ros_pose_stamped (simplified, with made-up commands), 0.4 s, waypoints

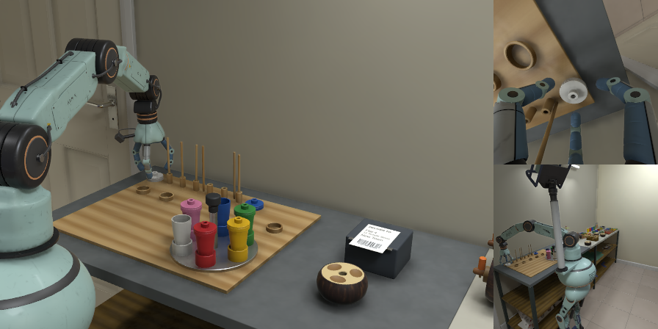R 633 243 44, 3 -3 -100, 86 51 1, 73, tips 0 -44 147, 38 22 147, -39 22 147. Base. Camera -617 -914 683, 79 51 -35, 55 -84 1
pose: {position: {x: 0.6333, y: 0.2428, z: 0.0438}, orientation: {x: 0.497, y: 0.868, z: -0.008, w: 0.021}}
gripper: {position: 0.0729}
thumb: {thumb_x: 0.0000, thumb_y: -0.0445, thumb_z: 0.1467}
index: {index_x: 0.0382, index_y: 0.0220, index_z: 0.1470}
middle: {middle_x: -0.0387, middle_y: 0.0225, middle_z: 0.1468}
base: {forward: 0.0000, left: 0.0000, turn_left: 0.000}

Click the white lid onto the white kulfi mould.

pose: {position: {x: 0.6332, y: 0.2427, z: 0.0283}, orientation: {x: 0.497, y: 0.868, z: -0.007, w: 0.021}}
gripper: {position: 0.0524}
thumb: {thumb_x: 0.0000, thumb_y: -0.0325, thumb_z: 0.1467}
index: {index_x: 0.0272, index_y: 0.0160, index_z: 0.1470}
middle: {middle_x: -0.0287, middle_y: 0.0165, middle_z: 0.1468}
base: {forward: 0.0001, left: 0.0000, turn_left: 0.000}
